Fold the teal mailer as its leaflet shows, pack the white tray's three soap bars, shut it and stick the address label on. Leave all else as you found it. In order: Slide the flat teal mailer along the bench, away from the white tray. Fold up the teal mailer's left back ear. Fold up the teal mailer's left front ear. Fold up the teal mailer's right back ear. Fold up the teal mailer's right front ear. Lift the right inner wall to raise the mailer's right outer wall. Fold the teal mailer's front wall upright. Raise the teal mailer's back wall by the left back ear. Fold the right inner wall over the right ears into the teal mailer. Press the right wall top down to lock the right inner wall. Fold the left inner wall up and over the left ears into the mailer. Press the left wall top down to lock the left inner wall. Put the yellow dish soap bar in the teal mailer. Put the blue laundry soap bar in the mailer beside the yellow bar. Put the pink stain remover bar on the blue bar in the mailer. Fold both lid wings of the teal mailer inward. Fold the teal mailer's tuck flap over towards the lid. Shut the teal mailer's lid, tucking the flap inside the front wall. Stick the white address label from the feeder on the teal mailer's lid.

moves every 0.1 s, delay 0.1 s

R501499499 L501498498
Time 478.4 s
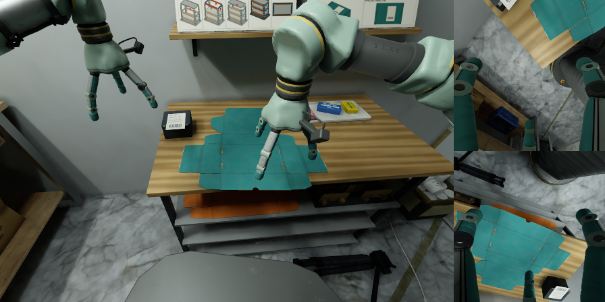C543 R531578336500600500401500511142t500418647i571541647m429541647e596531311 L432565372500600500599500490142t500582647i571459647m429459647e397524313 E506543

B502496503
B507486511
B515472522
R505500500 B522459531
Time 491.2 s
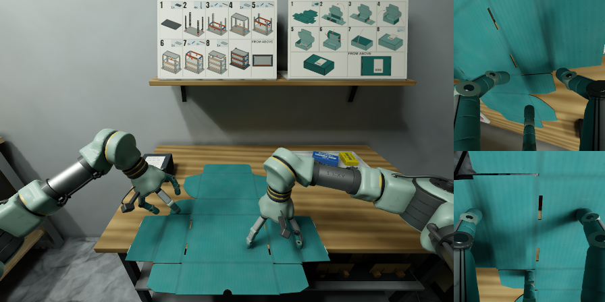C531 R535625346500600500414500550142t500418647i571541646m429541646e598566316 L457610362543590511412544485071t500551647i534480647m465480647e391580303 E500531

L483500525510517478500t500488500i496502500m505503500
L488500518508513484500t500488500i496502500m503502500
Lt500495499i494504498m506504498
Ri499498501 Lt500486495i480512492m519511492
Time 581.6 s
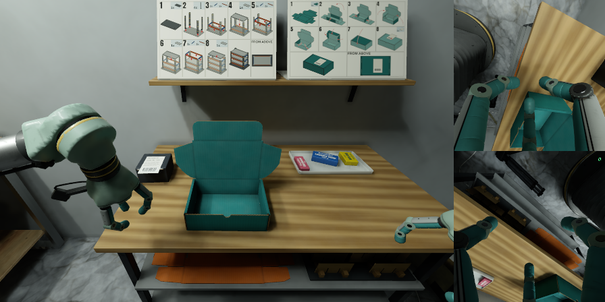C531 R606592305503599514401505484103t500440646i551530646m448529647e647554244 L443591335500598517423489563034t500525646i521487647m479488646e380545297 E500531

R555496462501506495500
R539497473500505497500
R520498486
hold
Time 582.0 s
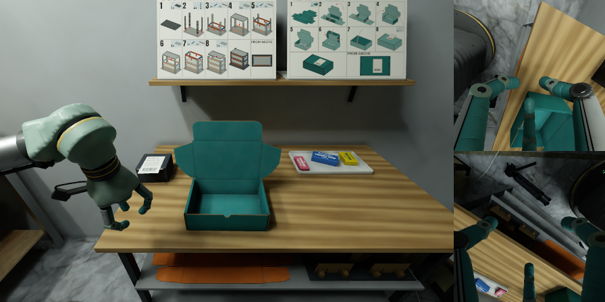C531 R625591292509599515401510491103t500440646i551530646m448529647e646561224 L443591335500598517423489563034t500525646i521487647m479488646e380545297 E500531

hold
R499499500500500499500
hold
R499498498
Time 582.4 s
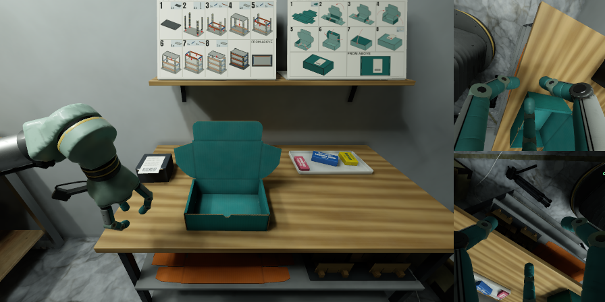C531 R627591291509599514401510492103t500440646i551530646m448529647e646561223 L443591335500599517423489563034t500525646i521487647m479488646e380545297 E500531

hold
L498498499
hold
hold
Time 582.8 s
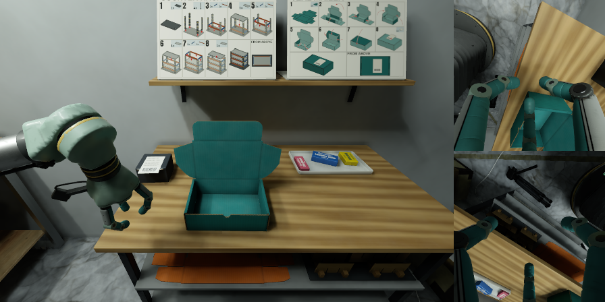C531 R627591291510598514401511492103t500440646i551530646m448529647e646561223 L443591335500598517423489563034t500525646i521487647m479488646e380545297 E500531

hold
hold
B499499502
B498497507
B495493515
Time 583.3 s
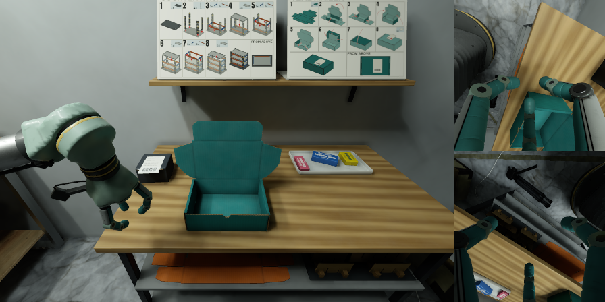C531 R627591291510598514401511492103t500440646i551530646m448529647e646561223 L443591335500599517423489563034t500525646i521487647m479488646e380545297 E500531

B492488524
B489484533
B487480541
B484477548
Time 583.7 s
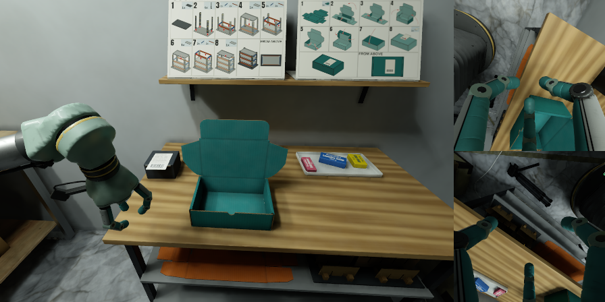C531 R627591291510598514401511492103t500440646i551530646m448529647e647561223 L443591334500599517423489563034t500525646i521487647m479488646e380545296 E500531

B482473556
B480470563
B479466569
B477464574
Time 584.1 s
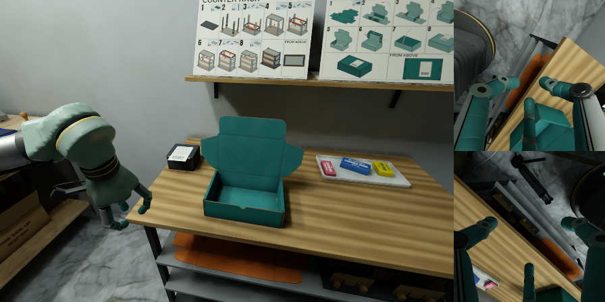C531 R627591291510598514401511492103t500440646i551530646m448529647e648561225 L443590335500598517423489563034t500525646i521487647m479488646e380545293 E500531

B476461578
B475459582
B474457586
B473457589
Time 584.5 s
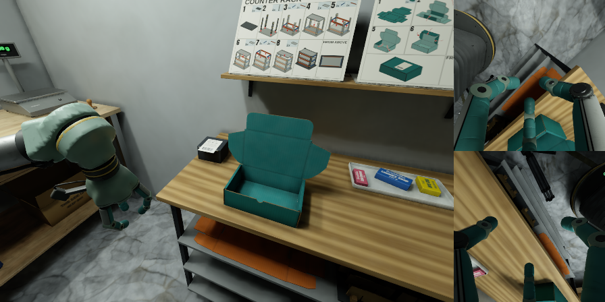C531 R627591291510598514401511492103t500440646i551530646m448529647e646561223 L443591335500598517423489563034t500525646i521487647m479488646e380545297 E500531

B473456590
B473455591
B473455591
B473456590
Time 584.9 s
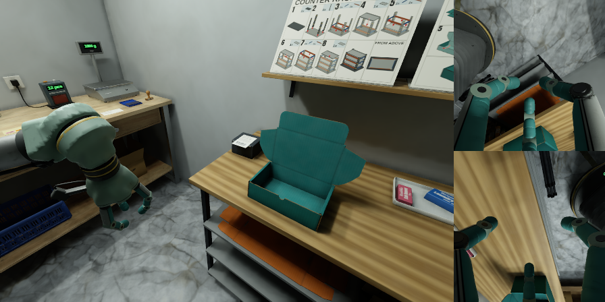C531 R627591291510598514401511492103t500440646i551530646m448529647e646561224 L443591335500598517423489563034t500525646i521487647m479488646e380545297 E500531

B474457588
B474458586
B475459582
B476462578
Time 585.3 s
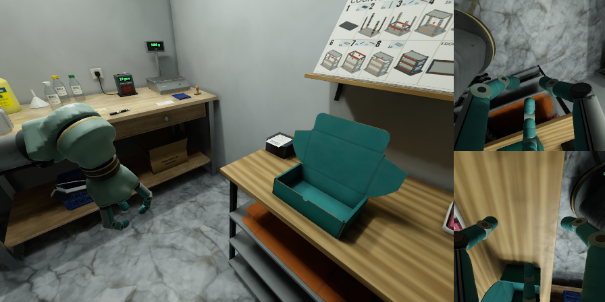C531 R627591291510598514401511492103t500440646i551530646m448529647e646561224 L443590335500598517423489563034t500525646i521487647m479488646e380545297 E500531

B478464573
B479467567
B481470561
B483474554
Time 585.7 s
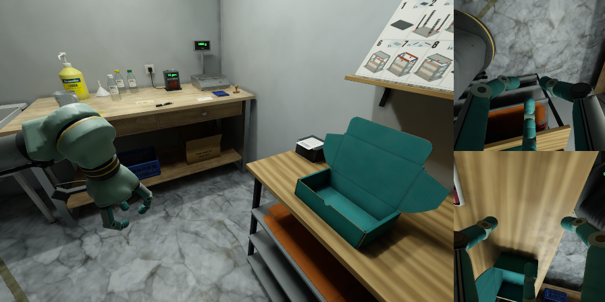C531 R626591291510599514401511492103t500440646i551530646m448529647e646561224 L443590335500598517423489563034t500525646i521487647m479488646e380545297 E500531

B485478547
B487481539
B489485532
B492489523
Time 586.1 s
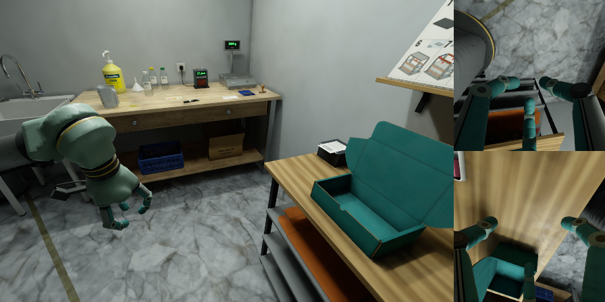C531 R626591291510599514401511492103t500440646i551530646m448529647e646561224 L443590335500598517423489563034t500525646i521487647m479488646e379545297 E500531

B495494514
hold
hold
hold
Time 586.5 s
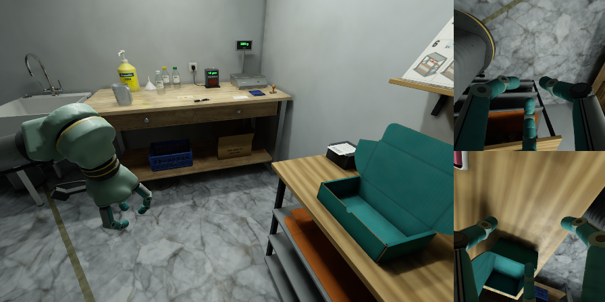C531 R626591291510599514401511492103t500440646i551530646m448529647e646561224 L443590335500598517423489563034t500525646i521487647m479488646e379545297 E500531

hold
hold
E498501
L499499499 E482504
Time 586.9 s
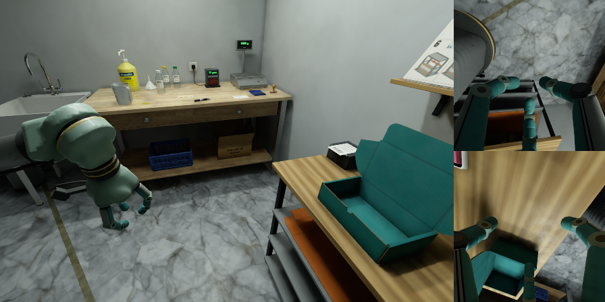C531 R627591291510598514401511492103t500440646i551530646m448529647e646561223 L443591335500599517423489563034t500525646i521487647m479488646e380545297 E500531

E453510
E417517
E383524
E360528
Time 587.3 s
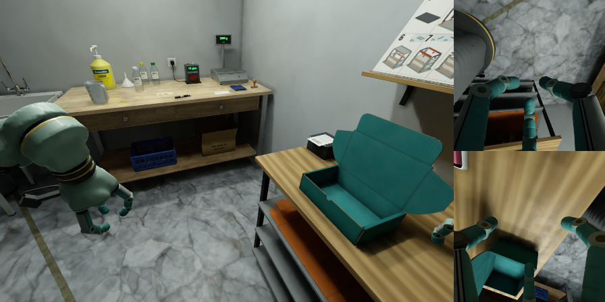C532 R621591302508598515402511483103t500440646i551530646m448529647e646560237 L434590329498598517418489556034t500525646i521487647m479488646e374545286 E495532

E351530
E356529
E375525
E407519
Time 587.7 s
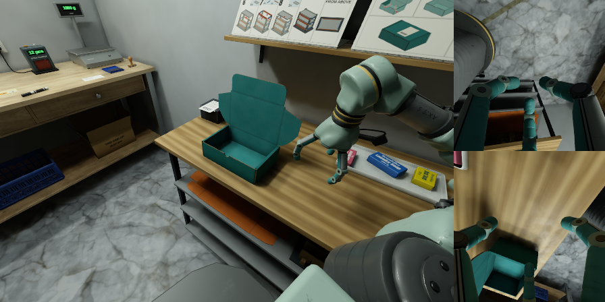C539 R557588360498598517430511429103t500440646i551530646m448529647e616558321 L390588273489598513401489498034t500525646i521487647m479488646e367543203 E459539

E444511
hold
hold
hold
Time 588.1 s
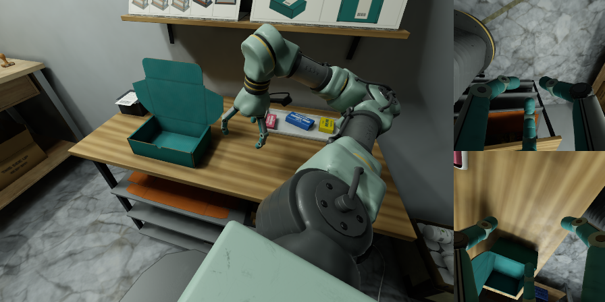C543 R515587371493598516456511411103t500440646i551530646m448529647e583557353 L383587237485598509406489467034t500525646i521487647m479488646e383542163 E441543

hold
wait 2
R521502512503510503500
R542505525506520505500
R560508537509529507500
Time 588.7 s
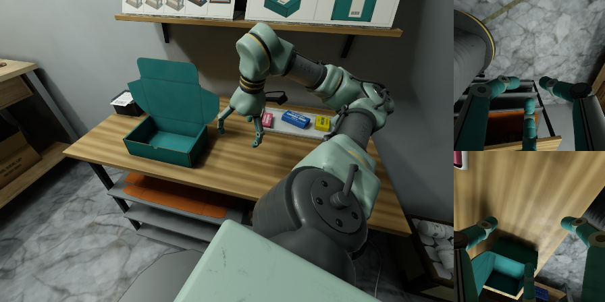C543 R514587372492598516455511411103t500440646i551530646m448529647e583558353 L383587235485599509407489466034t500525646i521487647m479488646e384542162 E440543

R565509539510531507500
R565509540510531507500e533512459
R563509539510531507500e528511462
R563509539510531507500e524506465
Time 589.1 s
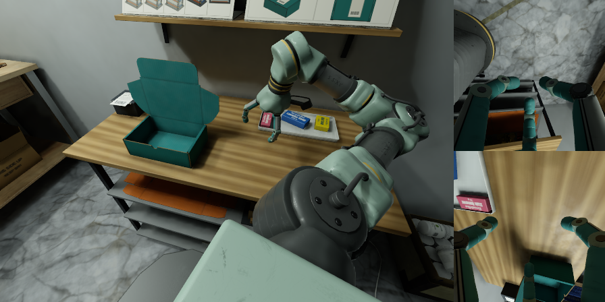C543 R535591386492595529427514433103t500440646i551530646m448529647e596564339 L383587235485598509407489466034t500525646i521487647m479488646e383542162 E440543

R562509539510531508500e518509470
R563509539510531508500e515505474
R563509539510530508500e510504481
R563509539510531507500e508500486
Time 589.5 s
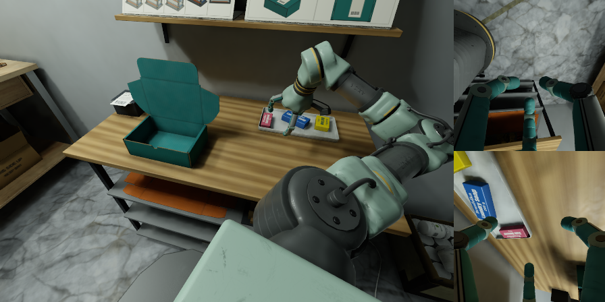C543 R556594400496591541407512466103t500440646i552530646m448529647e603567328 L383587235485598509407489466034t500525646i521487647m479488646e384542162 E440543

R562509540510531507500e504499493
R562508540510531507500e502497497
R562508540510531507500e499498502
R562509539510531507500e496496509
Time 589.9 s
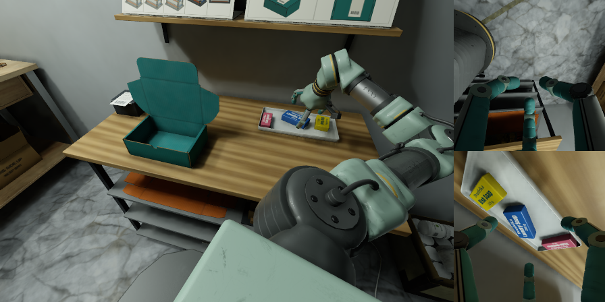C543 R578598414505586551400505502103t500440646i552530646m448529647e605566324 L383587235485598509407489466034t500525646i521487647m479488646e383542162 E440543

R558508538509529507500e494493513
R541505526507520505500e495493512
R521501513e497495508
R505499503502503500500
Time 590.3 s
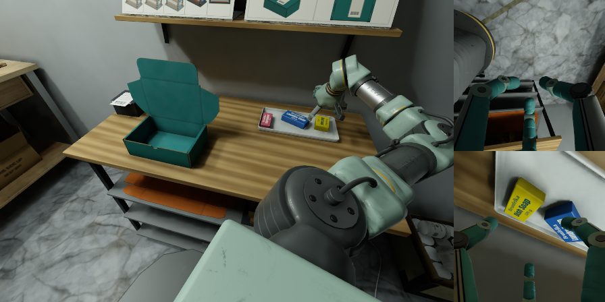C543 R598601427517582556407495535103t500440646i552530646m448529647e604565327 L382587235485598509407489466034t500525646i521487647m479488646e383542162 E440543

R499498499
hold
hold
hold
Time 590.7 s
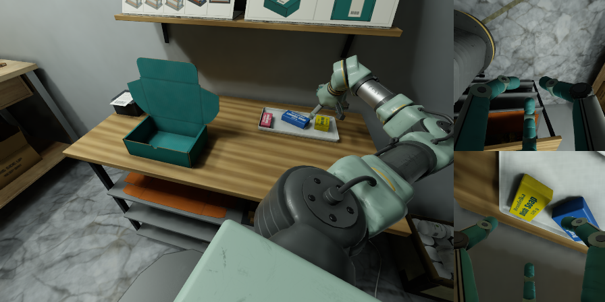C543 R600601428518581556408494538103t500440646i552530646m448529647e604564327 L382587235485598509407489466034t500525646i521487647m479488646e383542162 E440543

hold
R499498499
hold
R499498498
R500498498
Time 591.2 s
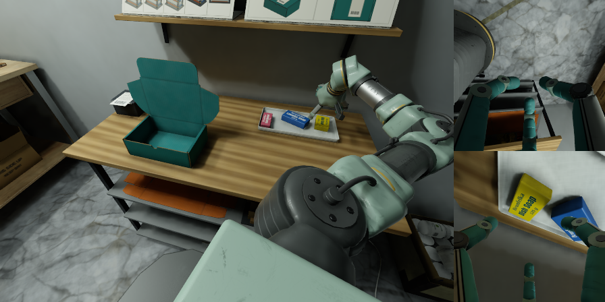C543 R599601428518581556408494538103t500440646i552530646m448529647e604564327 L382587235485598509407489466034t500525646i521487647m479488646e383542162 E440543

R500498498
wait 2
Rt500494500i490494500m511494500
hold
Ri490494500m510494500
Ri492495500m509495500
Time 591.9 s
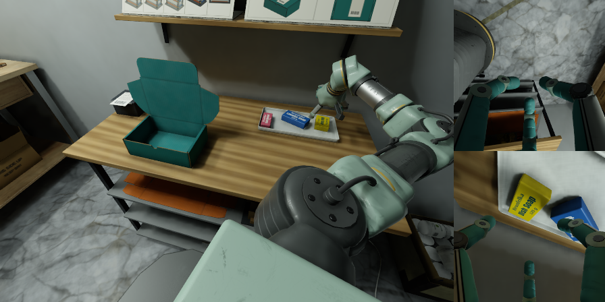C543 R599601428518581556408494538095t500436647i545526646m456525647e604564327 L383587235485598509407489466034t500525646i521487647m479488646e383542162 E440543

Ri492495500m508496500
hold
Rt500499500
hold
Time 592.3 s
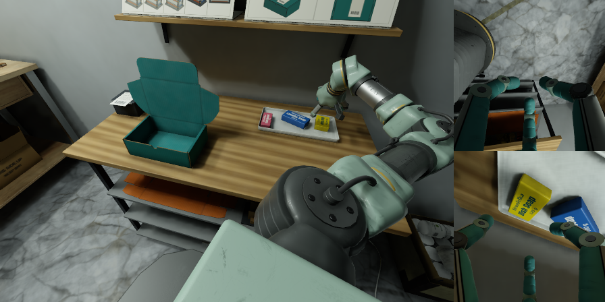C543 R599601428518581556408494538083t500434646i536521646m465520647e604564327 L382587235485598509407489466034t500525646i521487647m479488646e383542162 E440543

hold
R500506499490500503500
R499513500480500506500
R498519501472499508500
R498520501471499508500
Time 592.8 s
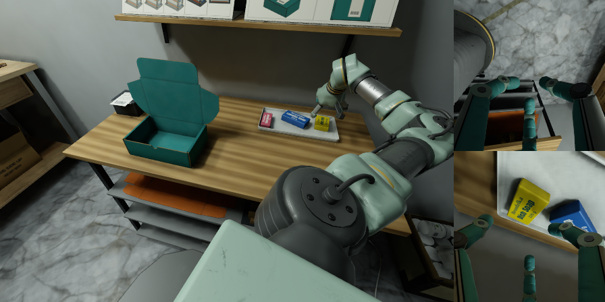C543 R599602428517584552408495538081t500433647i535520646m466520647e602561331 L382587235485598509407489466034t500525646i521487647m479488646e383542162 E440543

R499517501474499507500
R500514500478500506500
R501512500481500505500
R500512499487500504500
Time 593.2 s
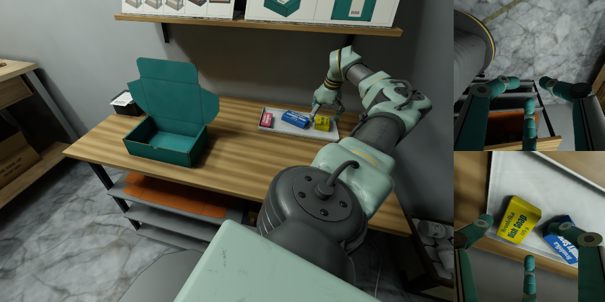C543 R598610428507598519407499538081t500433647i535520646m466520647e591554346 L383587235485599509407489466034t500525646i521487647m479488646e383542161 E440543

R500513499
R501515499
R501515499
R501510499
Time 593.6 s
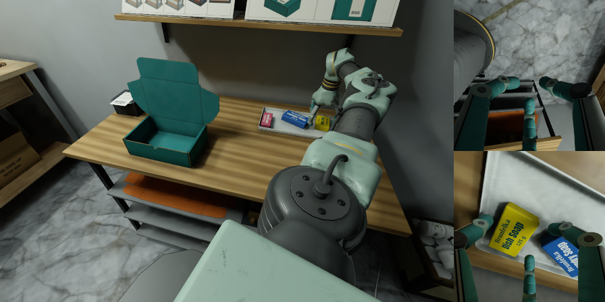C543 R598616427503600508407500538081t500433647i535520646m466520647e582554354 L383587235485599509407489466034t500525646i521487647m479488646e384542161 E440543

R500504499
hold
hold
hold
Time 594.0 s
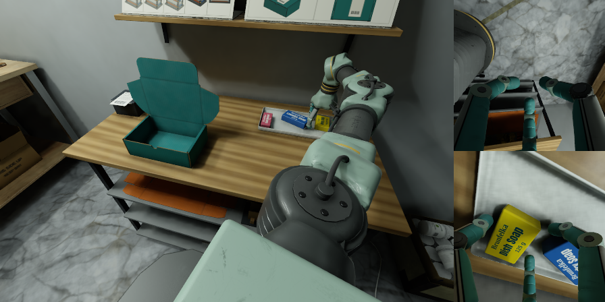C543 R598619428504600508407500538081t500433647i535520646m466520647e581555354 L383587235485598509407489466034t500525646i521487647m479488646e383542161 E440543

hold
hold
R501499498
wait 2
R500498498
hold
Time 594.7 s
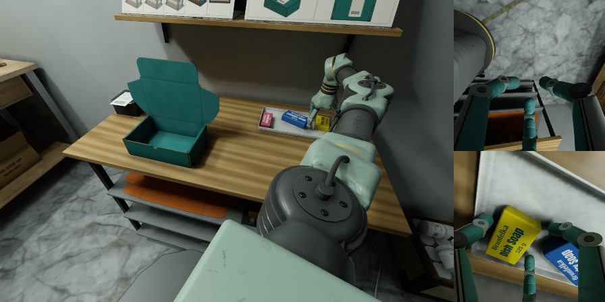C543 R598619428504600508407500538081t500433647i535520646m466520647e581555354 L383587235485598509407489466034t500525646i521487647m479488646e383542161 E440543

hold
hold
Rt500515500i494496500m507496500
Rt500520500i490494500m511494500
Rt500517500i490494500m511494500
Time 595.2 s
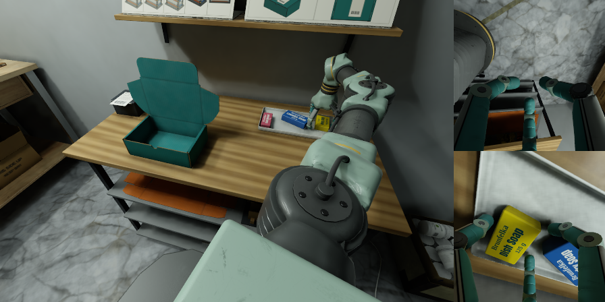C543 R598619428504600508407500538077t500437647i533519646m467519647e582555354 L383587235485598509407489466034t500525646i521487647m479488646e383542161 E440543

Rt500498500i490494500m511493500
Ri489493500m500499500
Ri489493500
Rt500501500i492495500m499500499
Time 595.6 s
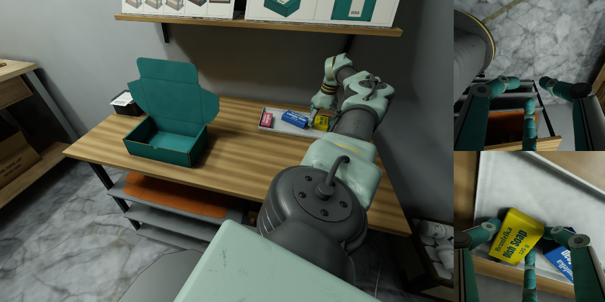C543 R598619428504600508407500538055t500445647i522513647m478513647e582555354 L383587235485598509407489466034t500525646i521487647m479488646e384542161 E440543

Rt500509499i496497496m511493496
Rt500517498i491493492m519489492
Rt500520498i484489488m522487489
Rt500519498m515489492
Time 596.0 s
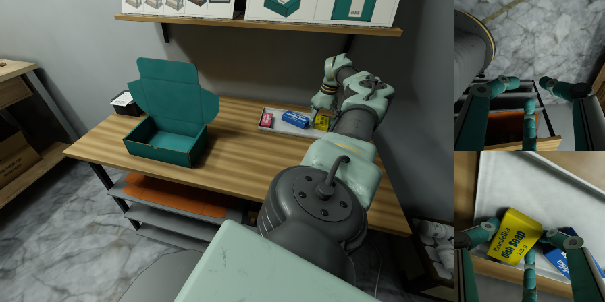C543 R598619427504600508407500538046t500446646i515511645m484511645e582555354 L383587235485598509407489466034t500525646i521487647m479488646e383542161 E440543

Rt500521497i489488493m509488494
Rt500520498i495488496m504488496
Rm503487497
Ri497487496m503486496
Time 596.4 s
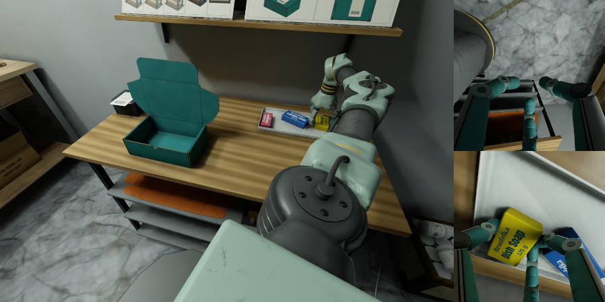C543 R598619427504600508407500538038t500446646i508510642m492511643e582555354 L383587235485598509407489466034t500525646i521487647m479488646e384542161 E440543

hold
R500493498503500499500
R500482497508500498500i498487496m502486495
R500470496513500496500e535499467
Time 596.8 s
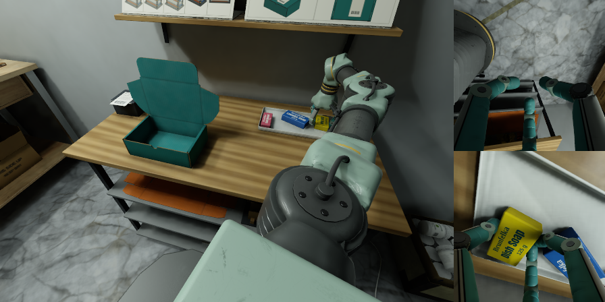C543 R598619428504600508407500538038t500445646i508510643m491510643e582555354 L383587235485598509407489466034t500525646i521487647m479488646e384542161 E440543

R501462495519500495500i499487497m502485496e540503461
R500461495525500493500e541508454
R498463494529500492500i500487497m501485496
R483465487526493493500
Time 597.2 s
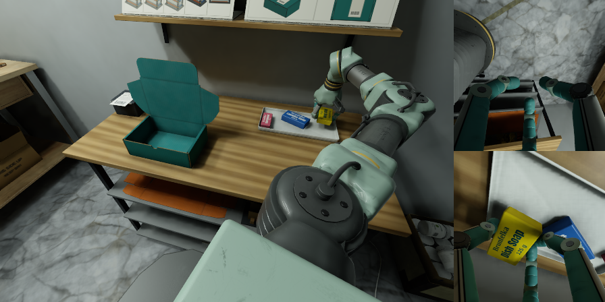C543 R599610427508597523407499538038t500445646i508509643m491509643e595556341 L383587235485598509407489466034t500525646i521487647m479488646e383542161 E440543

R465467478519485493500i501487497m500485495
R447475470508476494500
R438486465499472494500m499485496e509494484
R434493463493469494500
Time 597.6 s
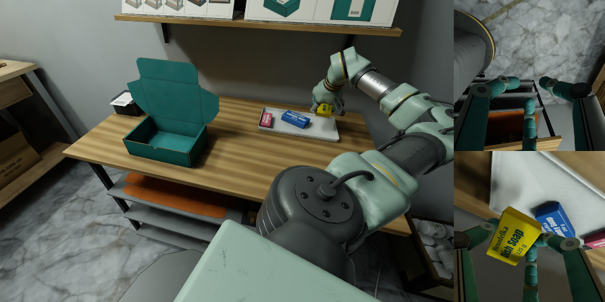C543 R590597422512585552403499525038t500444646i509508643m491509643e605557326 L382587235485598509407489466034t500525646i521487647m479488646e383542162 E440543

R433496462491469494500
R433496462490469494500
R432496461490469495500
R432496462490469495500e488488520
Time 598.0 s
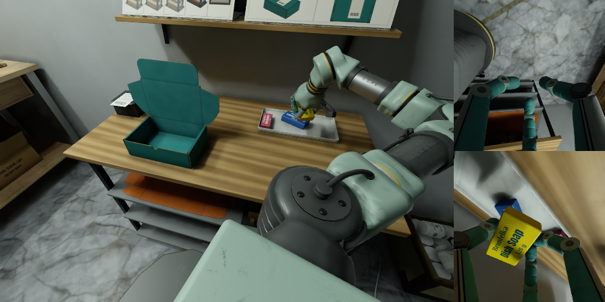C543 R567597410501588547401507489038t500444646i509508643m491508643e606554325 L383588235485599508407489466034t500525646i521487647m479488646e383542162 E440543

R432496462490469495500e485489524
R433496463490469494500e481490529
R433495463490469494500e476489534
R433495463491469494500e471492538
